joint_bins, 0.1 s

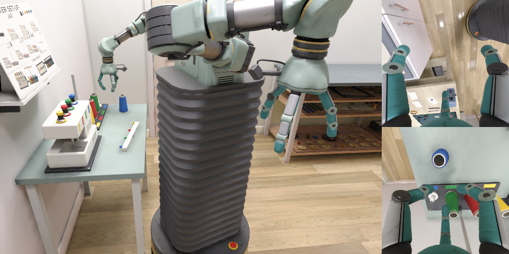R joints 42 96 -70 94 112 -72 -20, 290 -627 159, 1 -1 -100, 79 61 0, 53, tips 0 -34 146, 30 18 147, -30 18 147. L joints 107 24 64 110 24 127 85, 161 585 446, 0 0 -100, 0 -100 0, 142, tips 0 82 147, 71 -41 147, -71 -41 147. Torso joints 406. Base. Camera 577 925 698, -42 -78 -46, -89 46 3

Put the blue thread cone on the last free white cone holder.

125 133 120 134 125 141 121 96 128 128 128 128 128 128 128 128 128 128 128 128 128 128 128 128 255 128 128 128 128 128 128 128 128 128 128 128 128 128
